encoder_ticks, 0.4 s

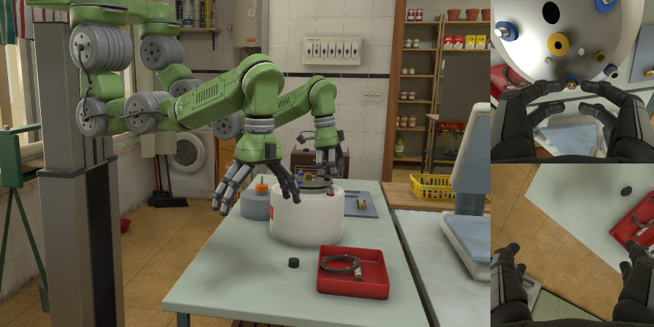R joints 23 -2 87 27 61 -149 -3, 506 -376 229, 0 1 -100, 76 66 0, 126, tips 19 -85 140, 18 85 140, -18 85 140, -18 -85 140. L joints -13 38 9 70 130 135 39, 658 63 188, 20 -5 -98, 23 97 0, 20, tips 19 18 131, 18 -18 130, -18 -18 130, -18 18 130. Torso joints 757. Base. Camera 646 -1236 503, -19 96 -21, 98 19 1
2309,2025,3041,2360,2741,358,2012,126,19,-85,140,18,85,140,-18,85,140,-18,-85,140,1899,2486,2153,2848,3524,3583,2494,20,19,18,131,18,-18,130,-18,-18,130,-18,18,130,757,0,0,2048

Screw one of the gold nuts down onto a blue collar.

2309,2025,3042,2360,2741,358,2012,126,19,-85,140,18,85,140,-18,85,140,-18,-85,140,1876,2517,2127,2829,3411,3618,2907,20,19,19,131,18,-18,130,-18,-18,130,-18,18,130,757,0,0,2048
